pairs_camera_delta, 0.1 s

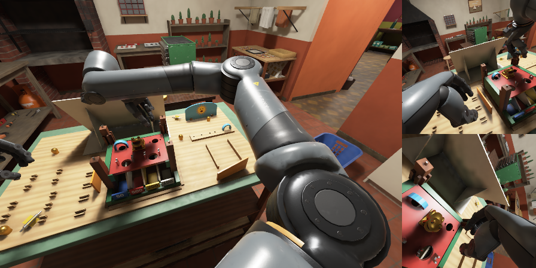R -199 -47 573, 45 79 41, -14 -39 91, 30, tips 17 23 124, 26 70 124, 6 70 125, -13 40 66. L -455 83 380, 40 62 68, 31 61 -73, 30, tips 16 -24 124, 26 -70 125, 6 -70 125, -13 -40 66. Base. Head -39 40. Camera 553, 0 -77 -64

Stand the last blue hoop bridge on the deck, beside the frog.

R: position x=+58 y=-3 z=+15 rotation rx=+3.5 ry=+0.2 rz=+0.2 grip=+1 thumb thumb_x=+0 thumb_y=+0 thumb_z=+0 index index_x=+0 index_y=+1 index_z=+1 middle middle_x=+0 middle_y=+0 middle_z=+0 ring ring_x=+0 ring_y=+0 ring_z=-1 | L: position x=+0 y=+0 z=-1 grip=-1 thumb thumb_x=+0 thumb_y=+0 thumb_z=+0 index index_x=+0 index_y=+1 index_z=+0 middle middle_x=+0 middle_y=+0 middle_z=+0 ring ring_x=+0 ring_y=+0 ring_z=+0 | base forward=+0 left=+0 turn_left=+0.0
